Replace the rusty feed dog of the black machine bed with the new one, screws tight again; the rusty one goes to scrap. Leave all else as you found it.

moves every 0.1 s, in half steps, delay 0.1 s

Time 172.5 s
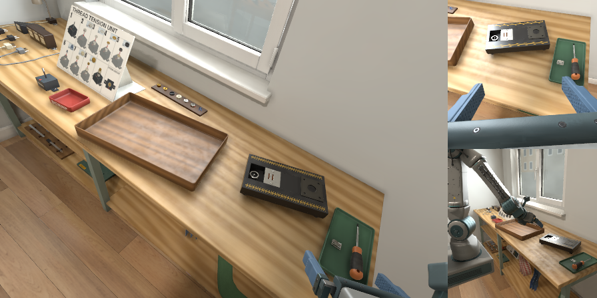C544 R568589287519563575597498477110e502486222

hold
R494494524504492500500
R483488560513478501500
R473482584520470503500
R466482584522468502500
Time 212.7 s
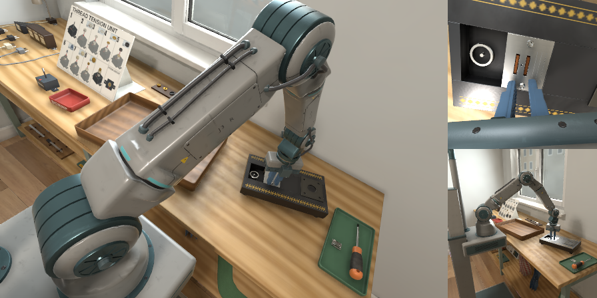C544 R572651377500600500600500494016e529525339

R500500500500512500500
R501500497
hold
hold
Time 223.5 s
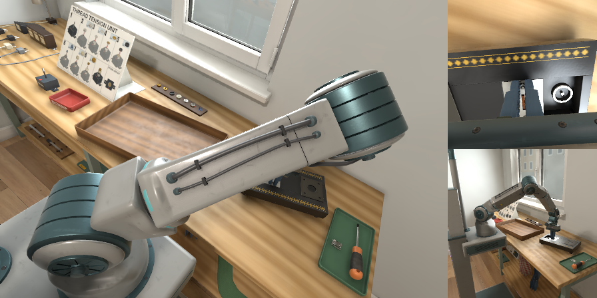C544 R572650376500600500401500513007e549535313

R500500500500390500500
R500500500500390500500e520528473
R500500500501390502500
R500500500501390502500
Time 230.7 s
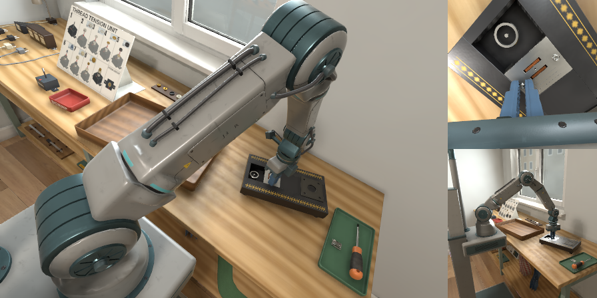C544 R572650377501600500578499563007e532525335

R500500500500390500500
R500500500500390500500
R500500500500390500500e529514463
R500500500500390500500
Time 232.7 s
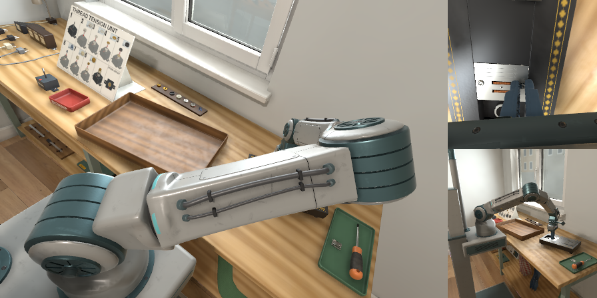C544 R572650376501600500491500400007e556544304

R498500501501390502500e514530482
R500500500500390500500
R500498500500398500500e514536475
R500494500500434500500
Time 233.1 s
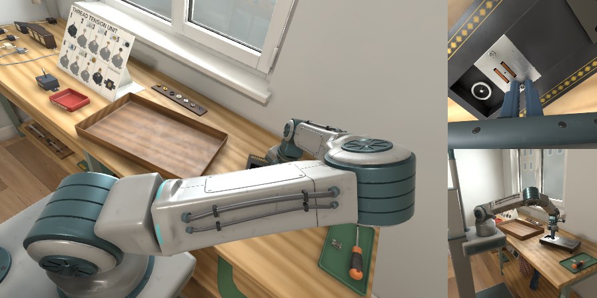C544 R572650376501600500572500430007e558550300

R500488500501474502500
R498480501
R506478498
R539478489
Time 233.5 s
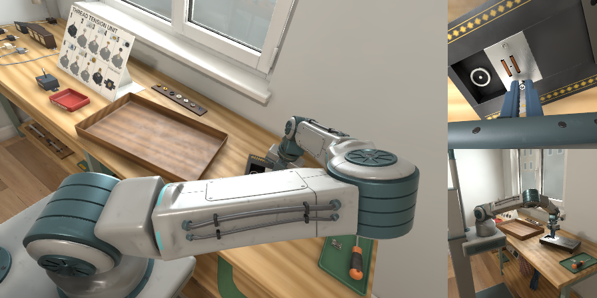C544 R572647377500600500584500446007e559552297

R576482481e505512485
R598490475500500500500e509526486
R603500473e510532492
R592508477e509532501
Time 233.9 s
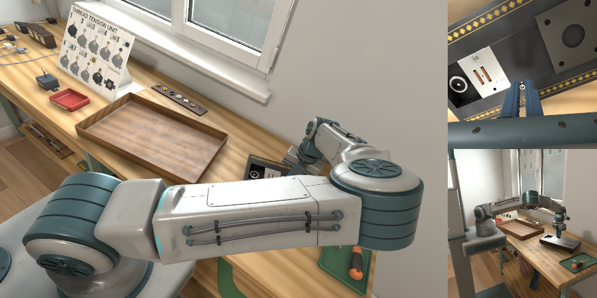C544 R585644373500600500584501446007e560554295

R576514481e509532505
R545512489
hold
R500500500
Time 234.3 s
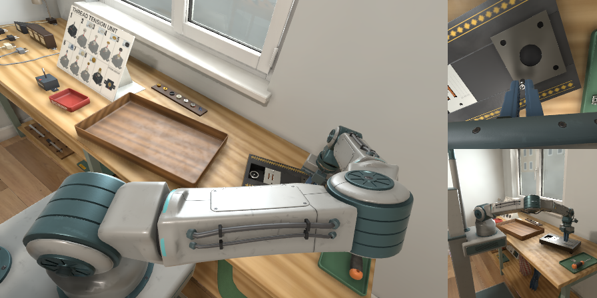C544 R600646369500600500584501446007e561560295

hold
hold
R500504500
R500508500
R500510500
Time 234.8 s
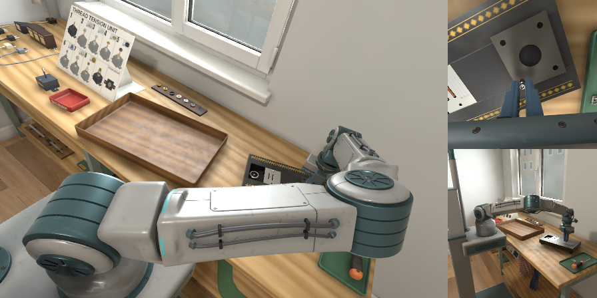C544 R601646369500600500584500446007e561560295

R500510500
R500506500
hold
hold
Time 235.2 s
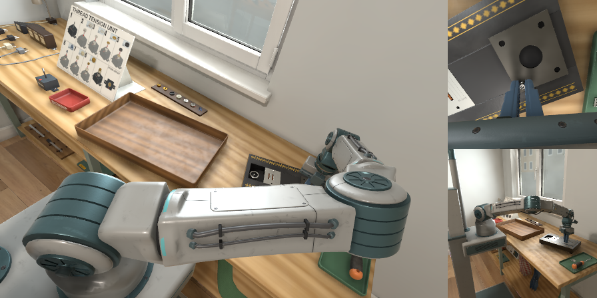C544 R601648369500600500584500446007e562561295

R500500500500500500513
hold
hold
hold
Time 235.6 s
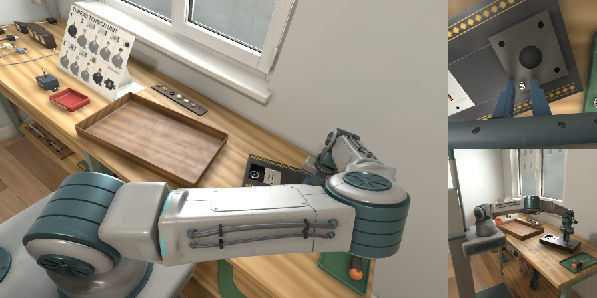C544 R601648369500600500584500446020e562561295

R500496500
R500488500
R500478500
R500470500
R485476512500508500500
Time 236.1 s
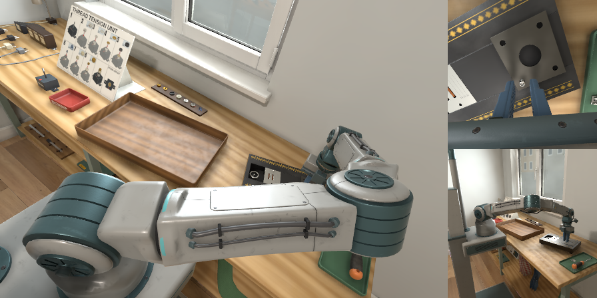C544 R601645369500600500584500446020e561560295

R461488532500522500500
R442498550500534500500e495486530
R438504554500538500500e495490536
R438506554500538500500e493488542
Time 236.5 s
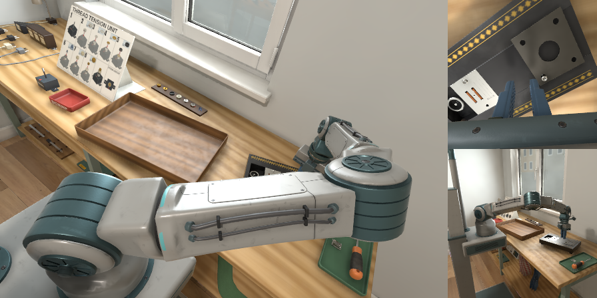C544 R592643376500600500574500432020e560556298

R438510554500538500500e491488544
R438512554500536500500e492494546
R442516549500534500500
R457512538500528500500
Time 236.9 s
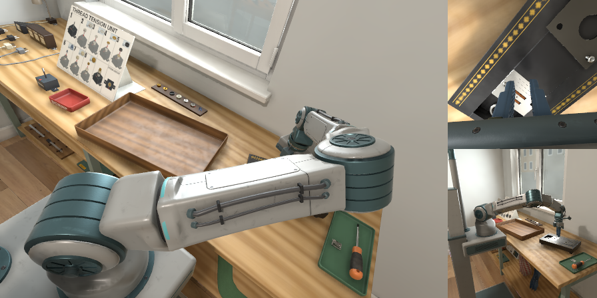C544 R579645387500600500553500415020e559554307

R478506520
hold
hold
hold
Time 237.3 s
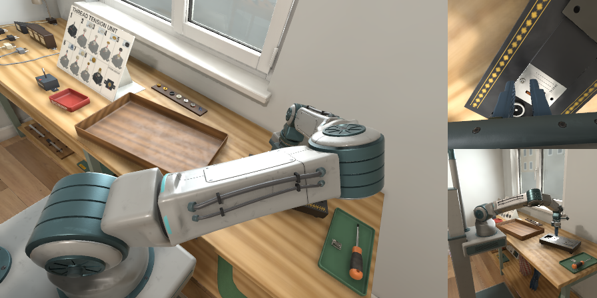C544 R575647391500600500545500411020e557553312

R500500500500544500496
R500502500500588500500e493486509
R500502500500608500500
R500504500501610502500
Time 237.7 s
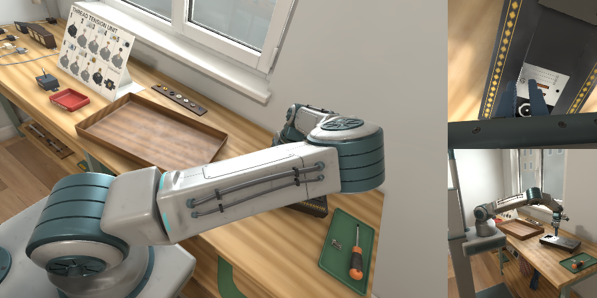C544 R575647391500600500507500400016e557552313

R500502500500612500500
R498502501500612500500e487478516
R500502500500610500500
R500502500500610500500
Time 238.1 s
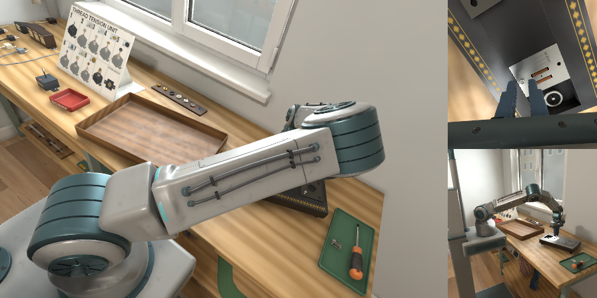C544 R575647391500600501434500425016e554547316

R500502500500610500500e485478521
R500502500500610500500
R502502499500610500500
R500502500500610500500e483480522
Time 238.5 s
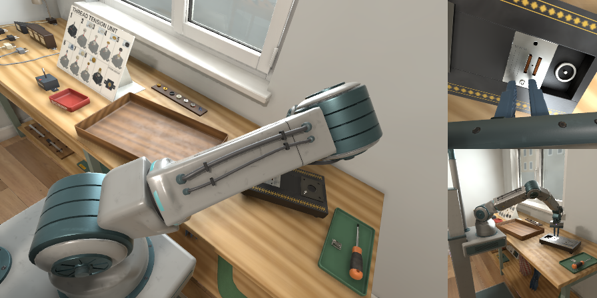C544 R575648391500600501401500484016e551542320

R498502501500610500500
R499504498500610500500
R500502500500612500500
R500502500500612500500e480486525
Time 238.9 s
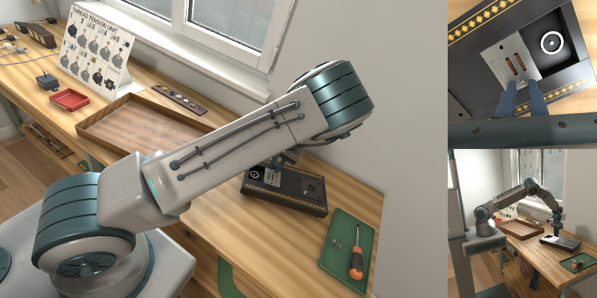C544 R575649391501600501426500567016e547538326

R500502500500610500500
R499502498501610502500
R500502500500610500500
R500502500500610500500
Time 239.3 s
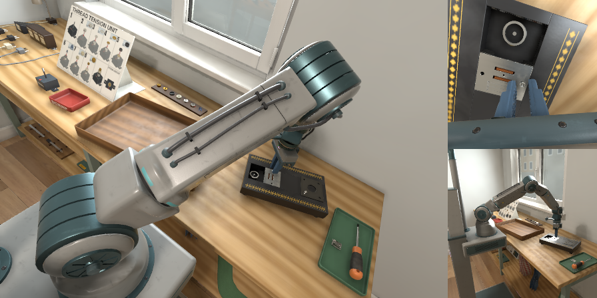C544 R575649391500600501496499600016e542535331

R500502500500610500500e480492527
R500502500500610500500
R502502499500610500500
R500502500500610500500
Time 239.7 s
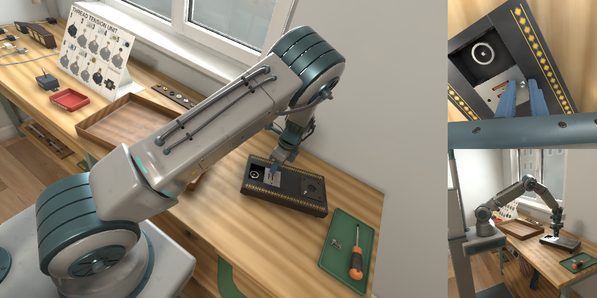C544 R575650391500600500568500573016e537533337

R500502500500610500500
R500504500500610500500e477498528
R498504501500610500500
R500504500500604500500
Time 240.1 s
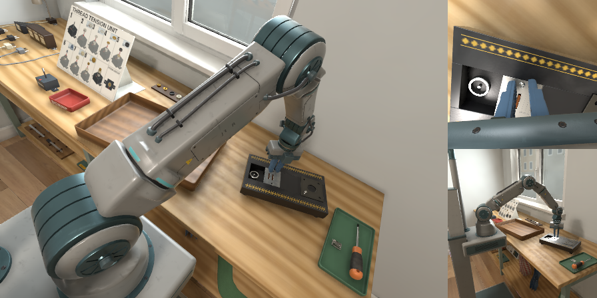C544 R575650391500600501600500503016e532532344

R500500500500566500500
R500500500500526500500
hold
hold
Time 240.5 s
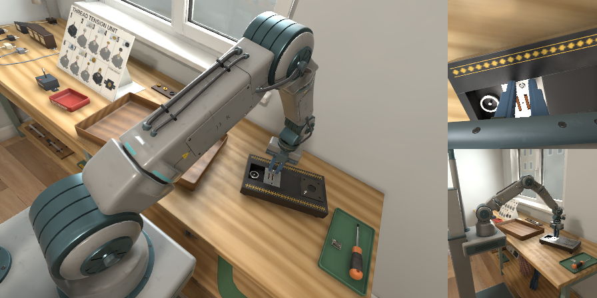C544 R575651391500600501593500463016e528532348

R500500500500498500484
R500500500
hold
hold
R500500500500492500500
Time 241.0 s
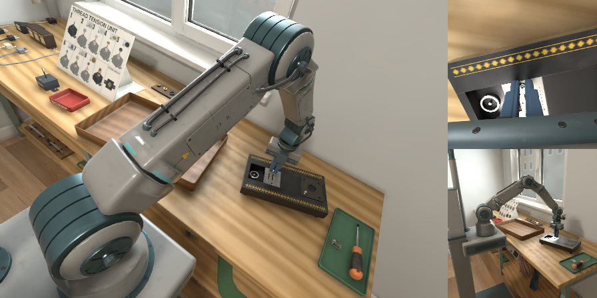C544 R575651391500600501593500464007e528532348

R500500500499454498500
R500500500499412498500e524502473
R500500500500390500500
R500500500501384502500
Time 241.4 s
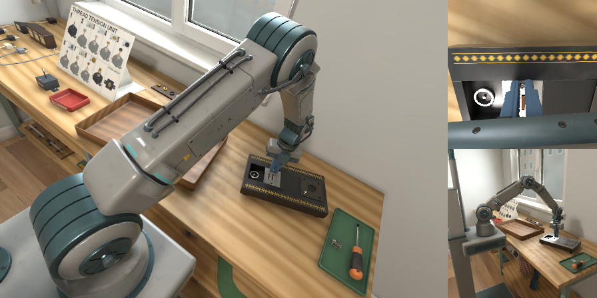C544 R575651391501600500600499495007e530532345

R500500500500384500500
R500500500500384500500
R500500500500384500500e530510467
R500500500500384500500
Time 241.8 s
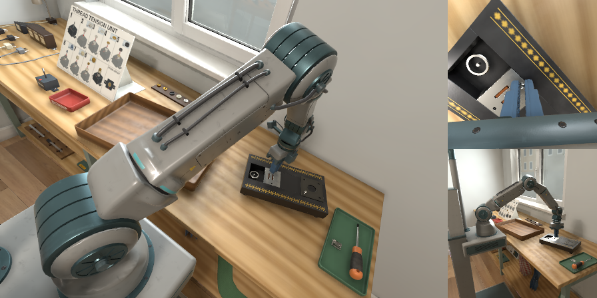C544 R575651391501600500571499570007e536533339

R500500500500386500500
R500500500500386500500
R500500500500384500500e530518467
R500500500500384500500
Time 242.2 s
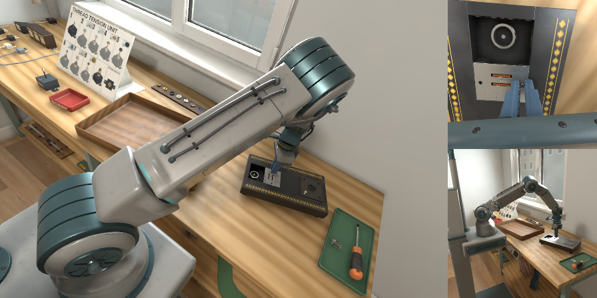C544 R575651391501600500497500600007e541535333

R500500500498384501500
R500500500498384501500
R500500500500384500500e526524468
R500500500500386500500
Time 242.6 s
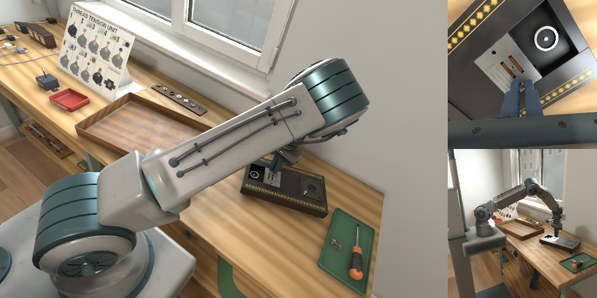C544 R575650391501600500431500572007e547539327

R500500500500386500500
R500500500500384500500
R500500500500384500500e522528474
R500500500500384500500
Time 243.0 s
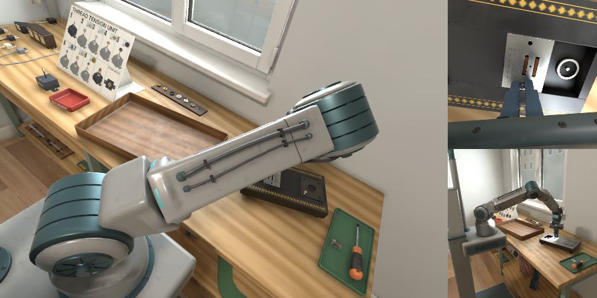C544 R575650391501600500400501498007e551543321

R500500500500384500500
R500500500500384500500
R500500500500384500500e515528479
R500500500500384500500
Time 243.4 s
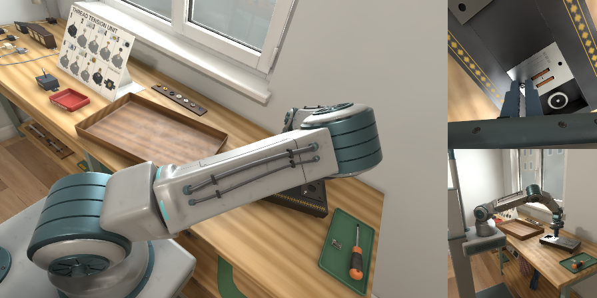C544 R575650391501600500434501425007e555549317

R500500500500384500500
R500500500500384500500e513528484
R500500500500384500500
R500500500500384500500
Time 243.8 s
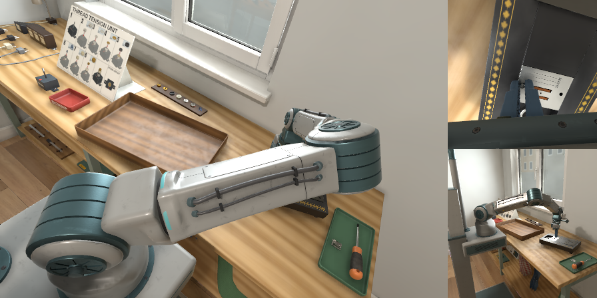C544 R575650391501600500521500402007e557554313

R500500500500384500500e509524490
R500500500500392500500
R500500500500430500500
hold
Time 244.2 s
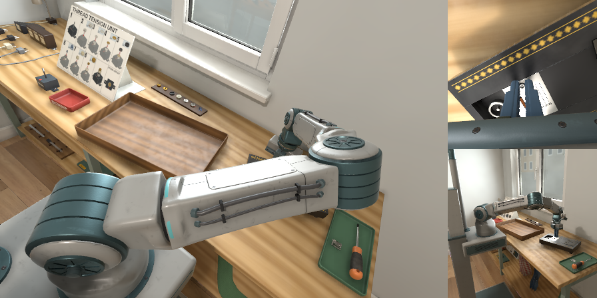C544 R575650391500600500586500448007e559559311

R500500500500496500500
hold
R500500500500500500510
R500500500500500500509
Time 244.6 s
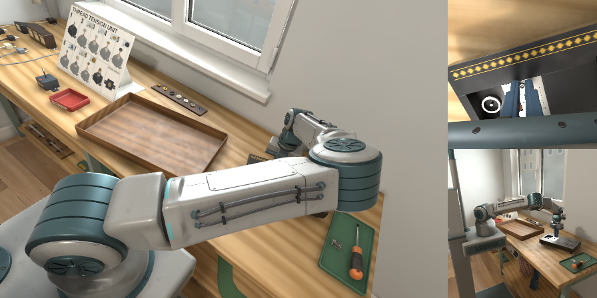C544 R575650391500600500591500459007e559559311

hold
hold
R500500500500508500500
R500500500500544500500e499496503
